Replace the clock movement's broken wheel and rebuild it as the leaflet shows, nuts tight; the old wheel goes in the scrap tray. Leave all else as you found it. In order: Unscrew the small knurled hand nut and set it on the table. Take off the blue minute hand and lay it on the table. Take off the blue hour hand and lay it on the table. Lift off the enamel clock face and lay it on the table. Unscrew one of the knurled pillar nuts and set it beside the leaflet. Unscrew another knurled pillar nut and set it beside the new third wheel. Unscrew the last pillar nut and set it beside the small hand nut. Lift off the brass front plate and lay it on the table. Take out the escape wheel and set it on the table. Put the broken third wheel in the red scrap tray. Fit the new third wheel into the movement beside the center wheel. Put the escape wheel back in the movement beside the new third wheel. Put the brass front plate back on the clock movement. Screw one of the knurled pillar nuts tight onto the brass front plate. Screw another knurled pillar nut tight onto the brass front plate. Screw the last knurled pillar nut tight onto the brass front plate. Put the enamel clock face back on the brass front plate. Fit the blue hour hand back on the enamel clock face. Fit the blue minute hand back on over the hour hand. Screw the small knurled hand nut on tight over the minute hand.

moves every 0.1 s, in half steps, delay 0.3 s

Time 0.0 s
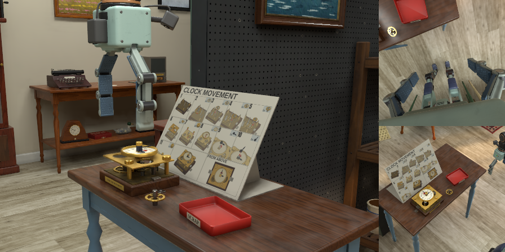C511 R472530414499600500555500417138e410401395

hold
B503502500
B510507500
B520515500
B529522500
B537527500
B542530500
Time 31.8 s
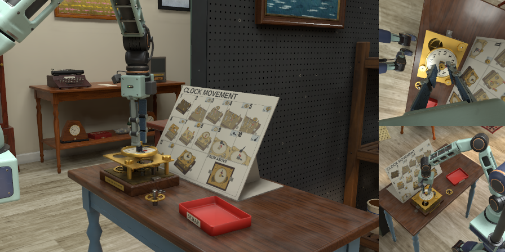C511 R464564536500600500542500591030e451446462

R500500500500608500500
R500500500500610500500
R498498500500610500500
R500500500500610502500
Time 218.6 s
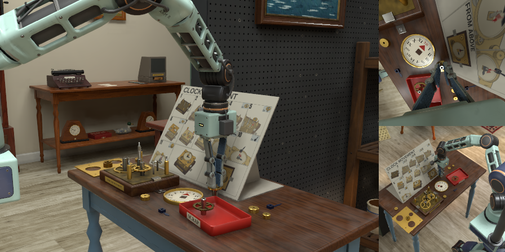C511 R517585503500600500579500562012e475470439

R430450544e474462514
R419456550
R416458554
R414460555
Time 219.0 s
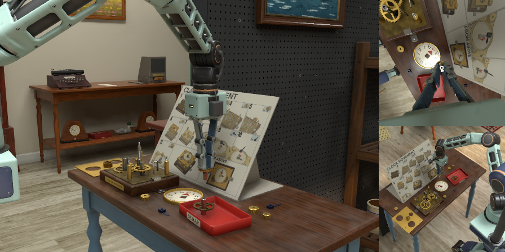C511 R509572508501600500579499562012e470462439

R416462554
R417468552
R421478549e481486530
R441504538500500502500
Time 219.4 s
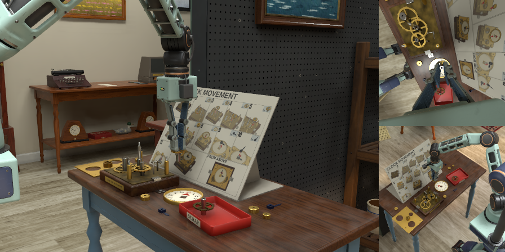C511 R490563519501600500579499562012e463453445

R465530522
R485536509
R496524503
R500510500
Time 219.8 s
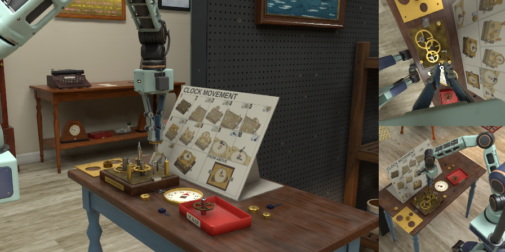C511 R476560528501600500579499562012e459450452

hold
hold
hold
hold
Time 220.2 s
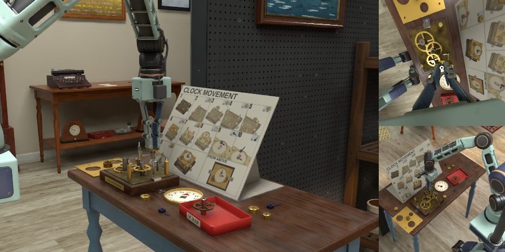C511 R474565529500600500579500562012e460452454

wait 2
R500502500
R500504502
R500506502
R500508500
R500510500
R500512500
R500510500
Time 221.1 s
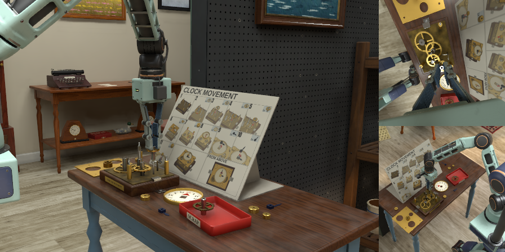C511 R474566529500600500579500562012e460452454

R500510500
R500510500
R500510500
R500510500
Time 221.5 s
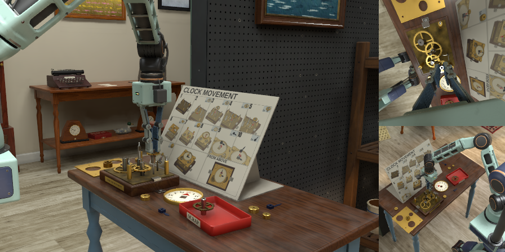C511 R474569529500600500579500562012e461453455

R500510500
R500510500
R500510500
R500510500
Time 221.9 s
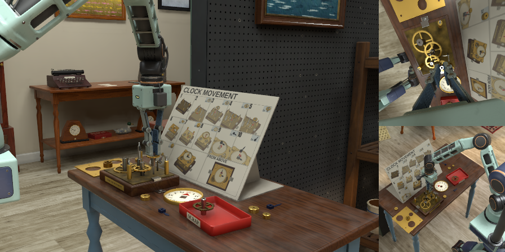C511 R474571529500600500579500562012e462454456

R500510500
R500510500
R500510500
R500510500
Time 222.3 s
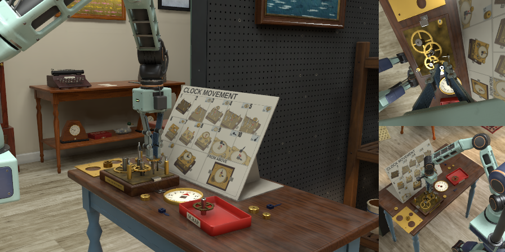C511 R474573529500600500579500562012e462455456

R500510500
R500510500
R500510500
R500508500
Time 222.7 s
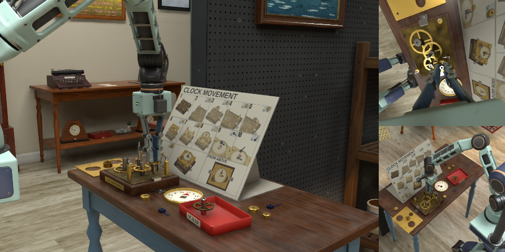C511 R474576529500600500579500562012e463456457

hold
hold
R500500500
hold
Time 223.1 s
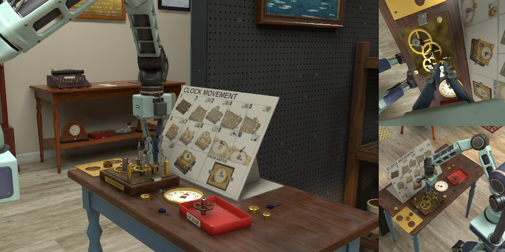C511 R474577529500600500579500562012e463457458

hold
hold
R500500500500500500511
hold
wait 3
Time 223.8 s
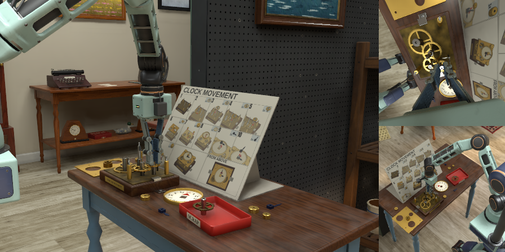C511 R474577529500600500579500562014e463457458

hold
R500492500
R498480500
R498458500
R498438500500502500500
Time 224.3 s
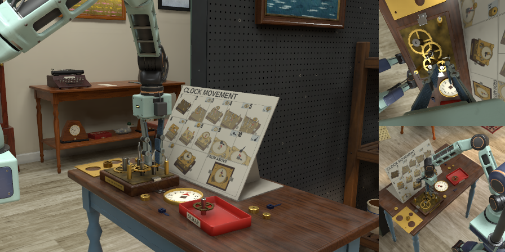C511 R474577529500600500579500562023e463457458

R491424508500510500500
R479426522500522500505
R457456546498546502500
R438488565498568502507e471494559
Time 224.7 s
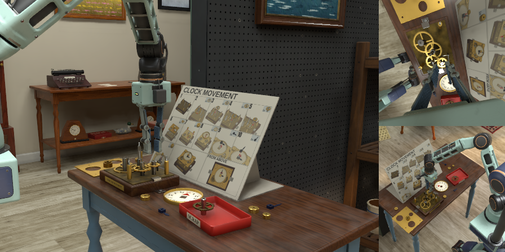C511 R474568530500600500579499561023e460453455

R427508575500578500500e469502570
R425514575500580500503
R427514575500580502500
R427516575502580502504
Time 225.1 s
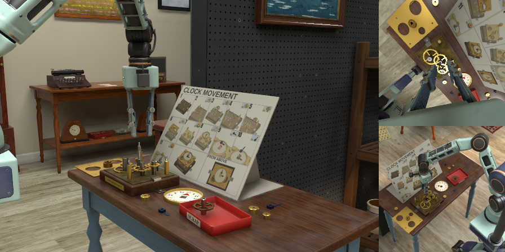C511 R463559541500600500597500524032e453448462

R425518575502582500500
R427518573500580500500
R436530565500570500500
R450546553502556500500
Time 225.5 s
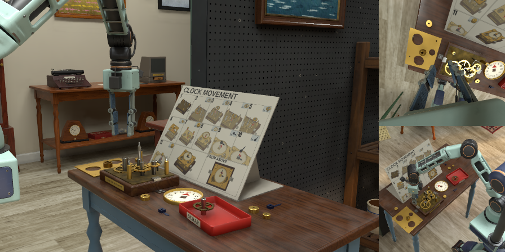C511 R447562558500600499593500463039e444450478

R469560533502536500500
R486566514502516502503e505534528
R497566505e513532518
R500556500e509526515
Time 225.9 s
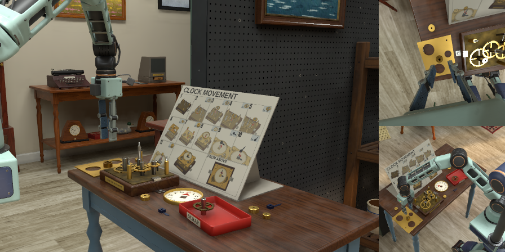C511 R434570571500600499565499424039e435456494

R500540498502500500500e504518510
R500524500e503510506
hold
hold
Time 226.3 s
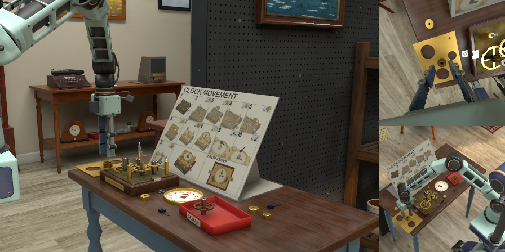C511 R433584572500600499562500421042e435463499

hold
hold
hold
hold
hold
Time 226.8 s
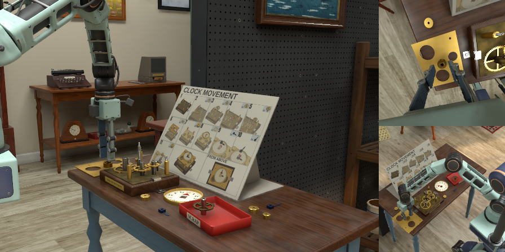C511 R433585572500600500562500421042e436465500

R502506500500498500500
R502512500
R502520500500498500500
R500526502500498500500
R500522500
R500514500
R500506500
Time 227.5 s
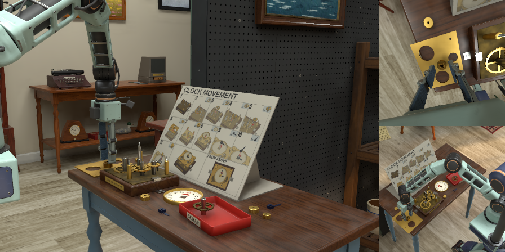C511 R433588572500600500563500422042e436466501

hold
hold
R498500500500500500460
R500500500500500500460
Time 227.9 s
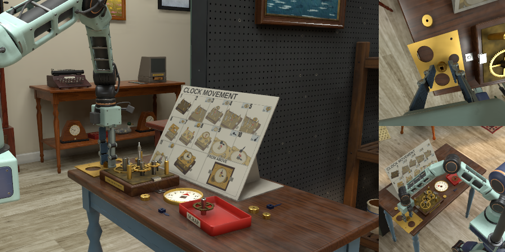C511 R433591572500600500563500422042e436468502

R500500500500500500460
R500500500500500500466
hold
hold
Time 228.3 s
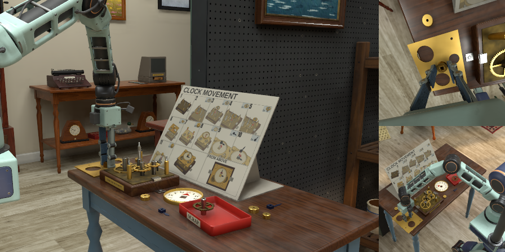C511 R433592572500600500563500422030e436468502

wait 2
R500490500
R500474500
R500448502
R500426500
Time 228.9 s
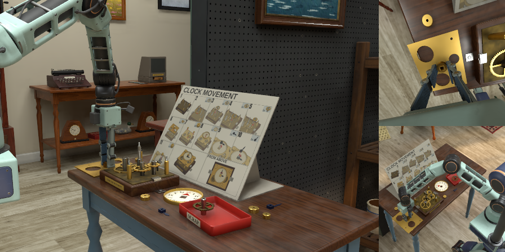C511 R433592572500600500563500422030e436468502

R503410495500494500500
R510408488500486500500
R525416469500464500500
R544426448500438498500e532460434
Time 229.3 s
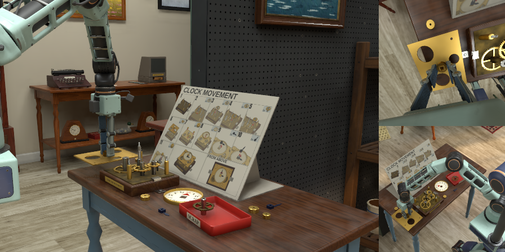C511 R433580572500600500564500423030e435463499

R560442431500420498500
R565452425500410500500
R566456420498406500500
R566458422498406498500
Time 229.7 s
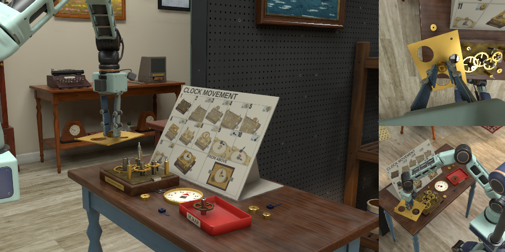C511 R440563564501600500587500450030e438453488

R566464422498406498500e537486419
R563472425498410498500
R546500446500434500500
R527526467500460500500
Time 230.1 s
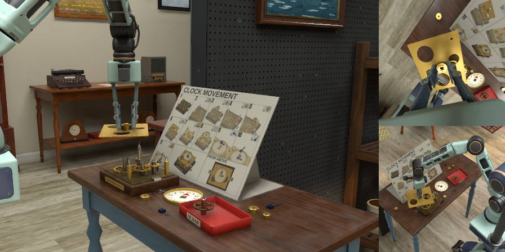C511 R455554546501600500598499521030e446446469

R512532488498482500500
R503522495
R500508500
hold
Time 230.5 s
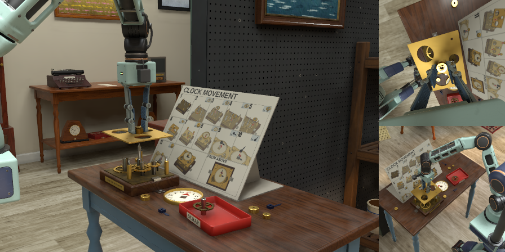C511 R463555536500600501581499559030e453446457

hold
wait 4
R500498498500498500500
R498500498
R498504498500498500500
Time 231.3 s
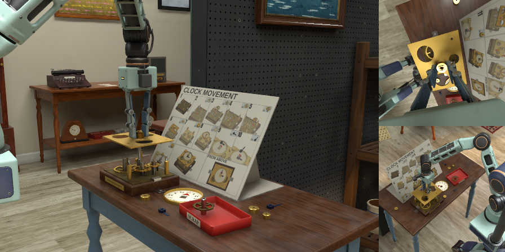C511 R464558536500600500579500561030e455448458

R500506500
R500506500
R500506500
R500508498
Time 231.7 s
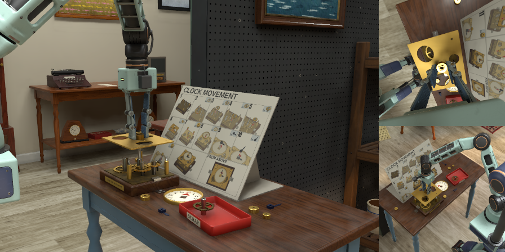C511 R464560535500600500579500562030e455448458

R500508498
R500506500
R500506500
R500506500
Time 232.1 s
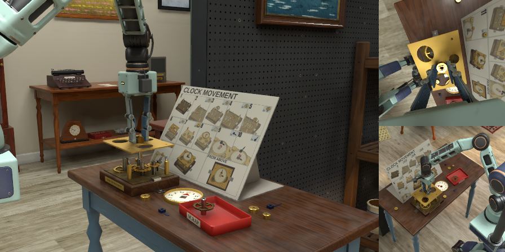C511 R464562536500600500579500562030e456449459

R500506500
R498506500
R500506498
R500506498
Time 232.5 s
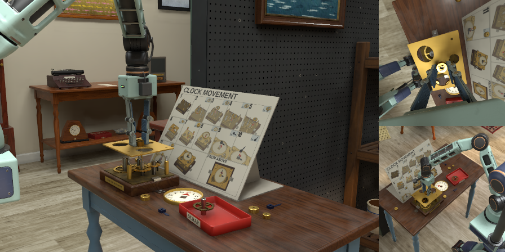C511 R464564536500600500579500562030e456450460

R500506500
R500508500
R500506500
R500510500
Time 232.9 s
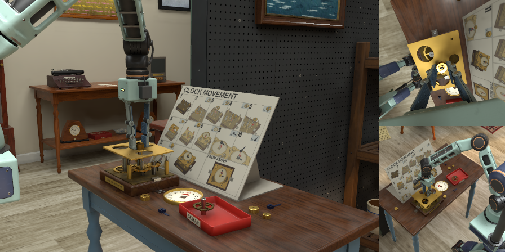C511 R464567535500600500579500562030e457451460

R500496500
hold
hold
hold
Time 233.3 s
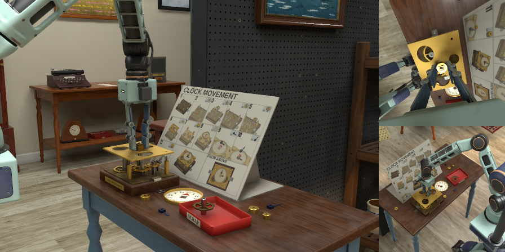C511 R464567535500600500579500562030e457451461

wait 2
R500496500
R502498502
hold
R498496502
R496496503
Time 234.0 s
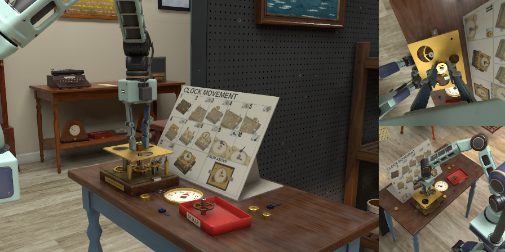C511 R464567536500600500579500562030e457451461

R496496499
R495496497
R497496496
R497496494
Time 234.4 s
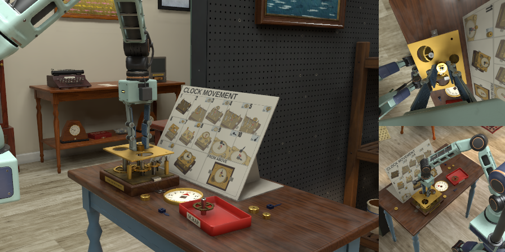C511 R464568536500600500579500562030e457452461

R499496494
R501496494
R504496497
hold
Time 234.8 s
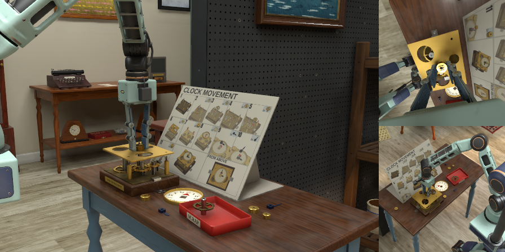C511 R463568536500600501579499562030e457451461

R502498502
hold
R498496498
R498498498
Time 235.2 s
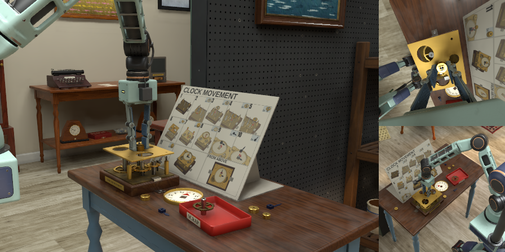C511 R464568536500600500578500562030e457451461

R498502498
R500506500
R500506498
R500506498
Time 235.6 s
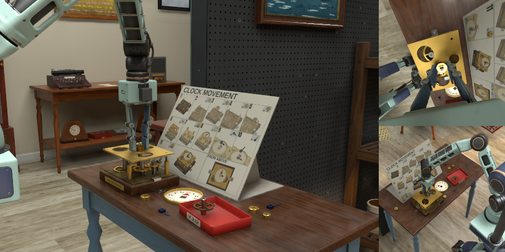C511 R464568536500600500579500562030e457451461

R498506498
R500506498
R500506498
R500506498
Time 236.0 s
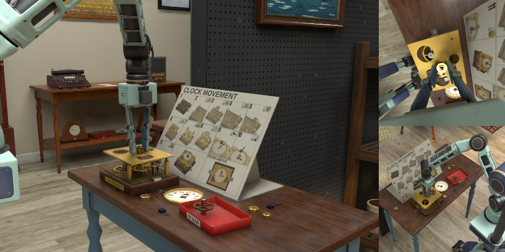C511 R464570536500600500578500562030e458452462

R498506498
R498504498
hold
hold
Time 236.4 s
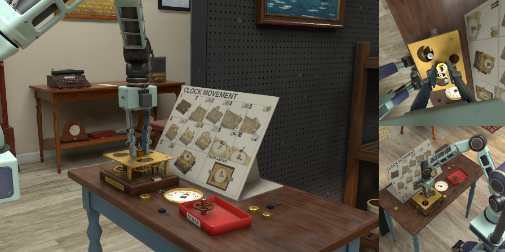C511 R464572536500600500578500562030e458453462

R500496500
hold
hold
hold
R500500500500500500512
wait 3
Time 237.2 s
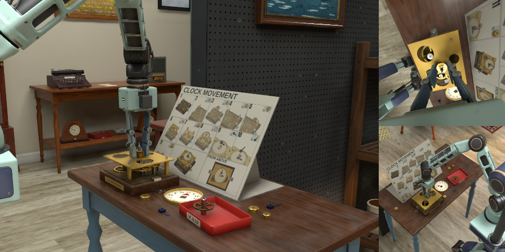C511 R464573536500600500578500562030e458454463

hold
hold
R500492498
R500480498
R505460495500498500500
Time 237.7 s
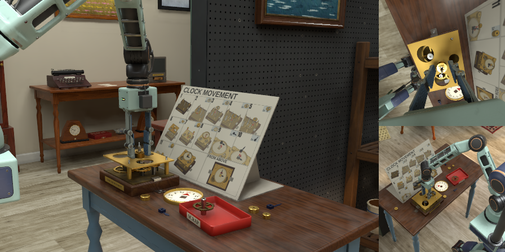C511 R464573536500600500578500562042e458454463

R516446487500496500500
R542460469500492500500
R567484453500488500497
R582504444500486500500
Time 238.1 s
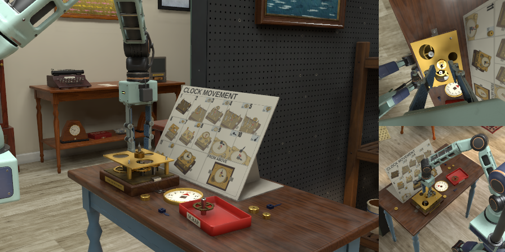C511 R464568535500600500578500562042e457451461

R585516439500484500500e533520452
R585520439498484500500e533526454
R585522439498486500500e529526457
R584520442500486498500e526526459
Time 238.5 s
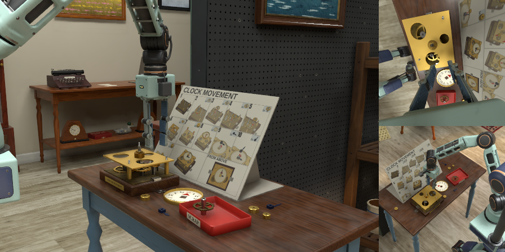C511 R479564524500600501572499570039e459450451

R583520440500484498500e526528459
R583520440500484498497
R584520442500486498500
R587520439500484498500
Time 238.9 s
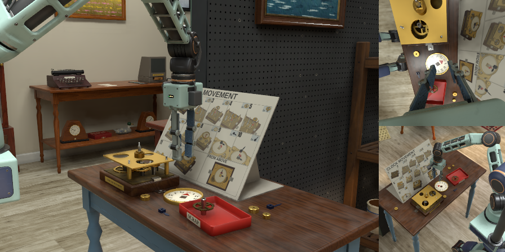C511 R498568511500600500563500578039e466456441

R585520437500484498500
R583520438500486498500
R583522440500484498500e524548472
R576528447500486500500
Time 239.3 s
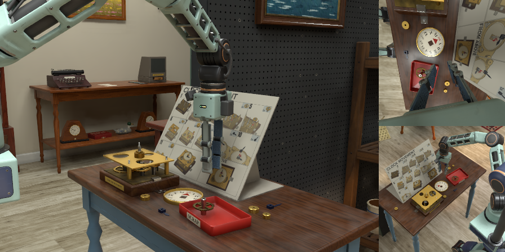C511 R517573497500600500553500585036e471463433

R567538453500488498497
R545546468500492498500
R524548484500496498500
R509536494
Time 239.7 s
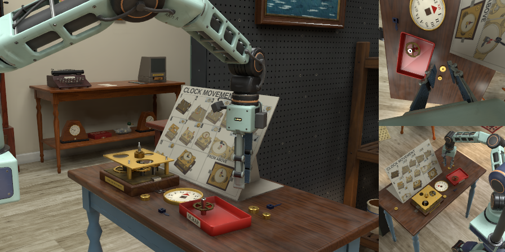C511 R534578485499600501543500590036e477474427

R502522500
R500510502
hold
hold
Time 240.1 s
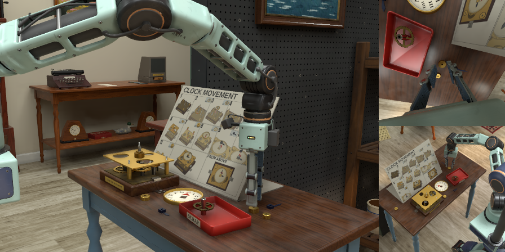C511 R539587481500600500540500592033e480482427

hold
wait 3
R500508500
R500518500
R500522500
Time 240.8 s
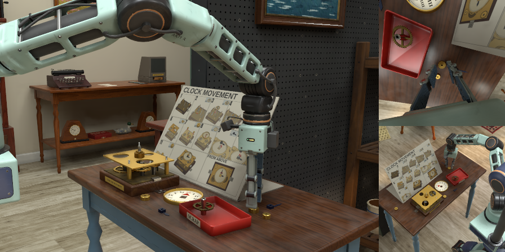C511 R539588482500600500540500592033e480482427

R500520500
hold
hold
R500500500500500500486
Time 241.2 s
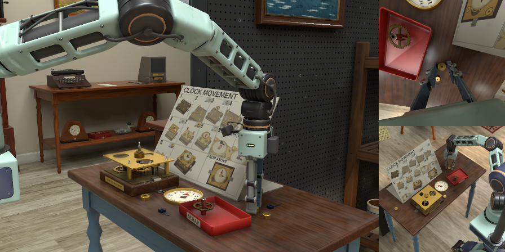C511 R539592482500600500540500592033e481484427

hold
hold
hold
hold
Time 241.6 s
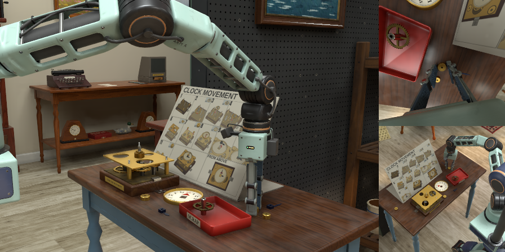C511 R539593482500600500540500592027e481484428

hold
R500488500
R496476503500498500500
R485456507500494500500
R468442513500490500500e486460490
